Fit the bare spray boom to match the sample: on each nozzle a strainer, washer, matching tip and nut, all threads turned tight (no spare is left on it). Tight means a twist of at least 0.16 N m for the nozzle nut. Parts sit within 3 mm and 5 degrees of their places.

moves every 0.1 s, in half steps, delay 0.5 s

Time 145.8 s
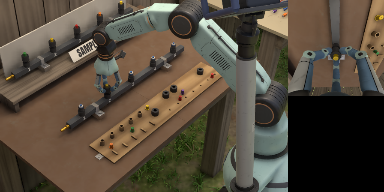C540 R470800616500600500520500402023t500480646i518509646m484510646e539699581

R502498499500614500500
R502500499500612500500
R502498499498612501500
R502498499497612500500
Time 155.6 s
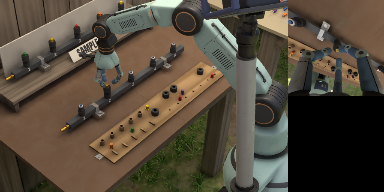C540 R472791614500600500562500578029t500478645i521507645m484517645e544691577

R550544424500488500500
R547544429500488500500
R539538444499488498500
R530532458499488498500
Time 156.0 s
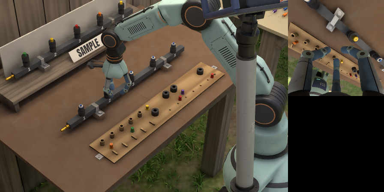C540 R480794601499600501555500583033t500475647i522511646m479513647e548685572

R519526473
R509520486
R502510496
R502504499
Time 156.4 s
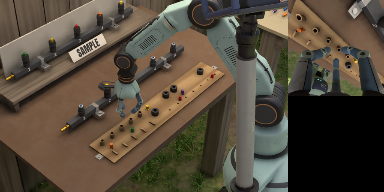C540 R492805583500600501546500589034t500475647i522512646m479513647e551680566

R500502500
hold
hold
hold
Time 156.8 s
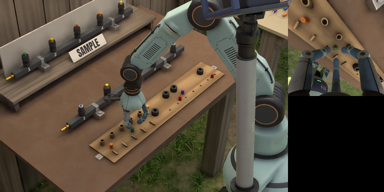C540 R496810578500600500542500591034t500475647i522512646m479513647e550681565

R500510500t500505500i496498500m504497500
R500520500
R500528500
R500530500t500505498i495497498m506497498
R500524500t500501500i499499500m501500500
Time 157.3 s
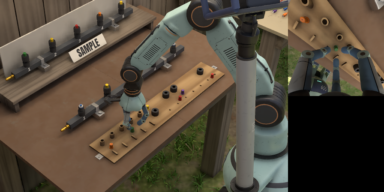C540 R496810578500600500542500591034t500475647i522512646m479513647e550681565

R500516500t500499500
Rt500498501i501501501m498501501
hold
hold
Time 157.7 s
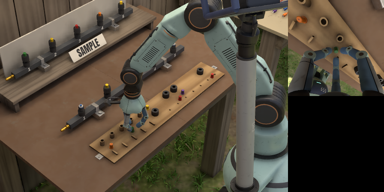C540 R496814578500600500542500591025t500480647i518511646m482510647e548683566

Rt500505500i496498500m504497500
hold
Rt500505500m504497500
Rt500505500i496498500m505497500
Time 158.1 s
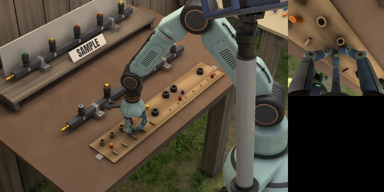C540 R496818578500600500542500591023t500480646i517510646m483510646e546685567

Rt500505500i496498500m505498500
Rt500505500i496498500m505498500
Rt500502500i500499500m501499500
Rt500504497i495497496m506496496
Rt500508495i489494494m511493493
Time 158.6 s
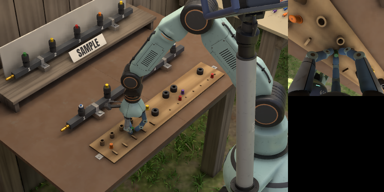C540 R496818578500600500542500591015t500485647i514508646m487507647e546685567

Rt500511494i486492492m514491491
Rm513492492
R500496500
R500492500
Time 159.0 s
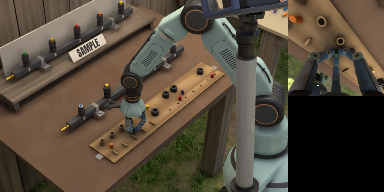C540 R496818578500600500542500591010t500488647i512507647m489506648e546685567

R500486500
R494478502500492500500
R484470503500476500500
R467464508500466500500
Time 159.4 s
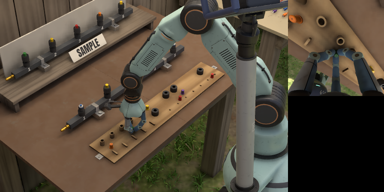C540 R496818578500600500542500591007t500489646i511506646m490505646e546685567

R447458512500464500500
R432458517500464500500
R425460518500462500500
R425460518500464500500
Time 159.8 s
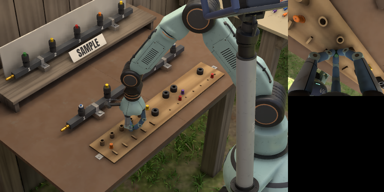C540 R495814578500600500538500592007t500489646i511506646m490505646e548683566

R425462518500464500500
R425464518498464501500
R424464519498464501500
R424464519501462502500
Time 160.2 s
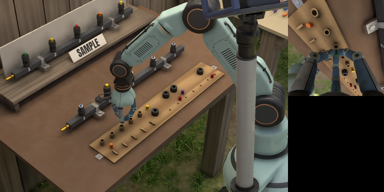C540 R483805581500600500512500599007t500489646i511506646m490505646e545685566

R428468518501464502500
R434474516501466502500
R445480513500466500500
R461490510500476500500
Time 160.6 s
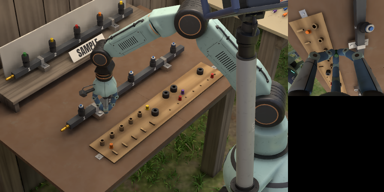C540 R466797585501600499484501599007t500489646i511506646m490505646e538692567

R474498507500488503500
R487504503
hold
R500504500
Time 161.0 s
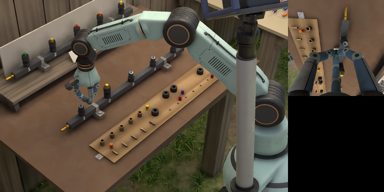C540 R451790589500600500458500591007t500489646i511506646m490505646e530702568

R500502500
hold
hold
hold
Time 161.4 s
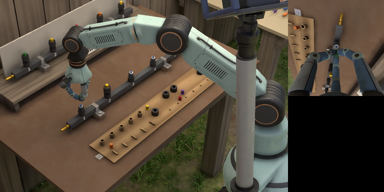C540 R447790590500600500451500587007t500489646i511506646m490505646e528706568

hold
R500510500i487494493m514493492
R500520500
R497528500
R499528498
R500524500
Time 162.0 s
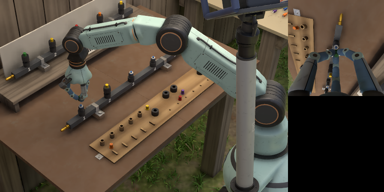C540 R447790590500600500451500587007t500489646i511506646m490505646e528706568

R500518500
hold
hold
R500502500
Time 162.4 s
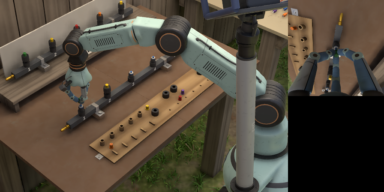C540 R446795590500600500451500587007t500489646i511507646m490506646e527708569

hold
Rt500507497i490495495m511494494
Rt500502499i497498498m504498498
Rt500499500i501501500m499501500
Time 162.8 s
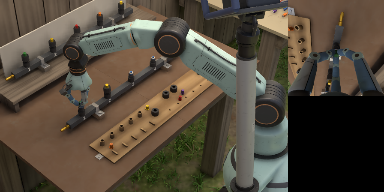C540 R447797590500600500451500587007t500490646i511507646m490506646e527709569

Rt500497500i503502500m497502500
Rt500495500i504503500m496502500
Rt500483500i514508500m486508500
Rt500486500i511506500m488507500
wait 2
Rm499501500
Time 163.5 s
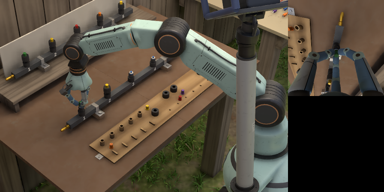C540 R447798590500600500451500587012t500487646i513508646m488507647e527708569

R500498500
R500492500
R500486500
R506474500500490500500
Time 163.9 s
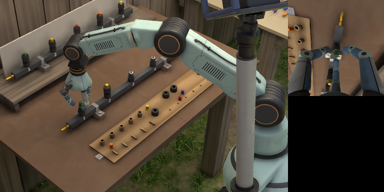C540 R447798590500600500451500587038t500473646i524514646m476514646e527709569

R515466502500478500500
R535466507500472500500
R555474511500472500500
R578490514500472500500
R595504517502472499500
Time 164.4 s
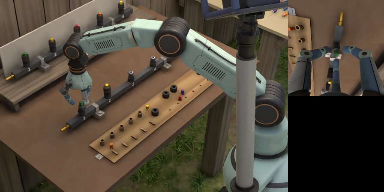C540 R446796590500600500451500587040t500472646i524514646m476514647e527708569

R605516520500472497500
R605526520499472498500
R605532520500472500500
R605532520502472499500
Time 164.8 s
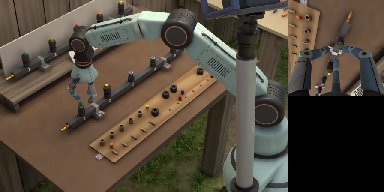C540 R456789592499600500434499575040t500472646i524514646m476514647e536695569

R604532518500474497500
R601534518499474498500
R597534519500472500500
R592534517502472499500
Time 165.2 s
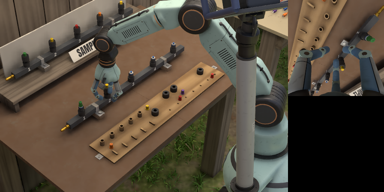C540 R478793596499600500419499559040t500472646i524514646m476514647e549683571

R578530514500474497500
R560526511500474497500
R538522507502484499500
R520516504
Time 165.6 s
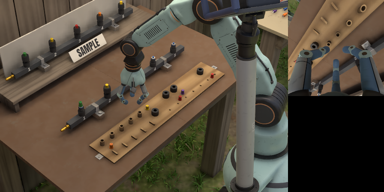C540 R501801599499600500409499541040t500472646i524514646m476514647e559677572

R507510502
hold
R500502500
hold
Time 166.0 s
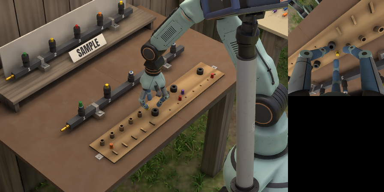C540 R516807602500600500403500523040t500472646i524514646m476514647e562676574

hold
R500510500
R500522500
R500532500
